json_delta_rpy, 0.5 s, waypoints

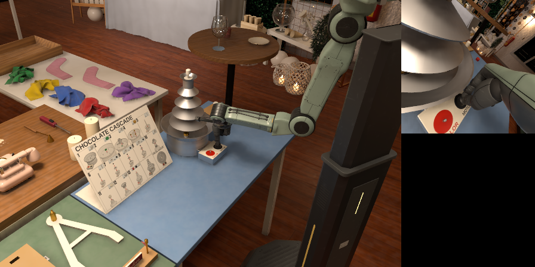R 477 215 78, 1 1 -100, 72 -70 0, 0, tips 20 49 149, 27 61 151, 8 52 78, -14 51 70. Base. Camera -770 996 1113, 73 -40 -56, -46 -89 3

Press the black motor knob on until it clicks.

{"arm": {"position": {"x": 0.6, "y": 0.9, "z": -1.1}, "rotation": {"roll": -0.1, "pitch": 0.4, "yaw": 0.1}, "thumb": {"thumb_x": 0.3, "thumb_y": 9.0, "thumb_z": -2.6}, "index": {"index_x": -3.1, "index_y": -7.4, "index_z": -2.4}, "middle": {"middle_x": 0.0, "middle_y": 0.6, "middle_z": 1.8}, "ring": {"ring_x": 0.0, "ring_y": -0.7, "ring_z": 1.9}}}
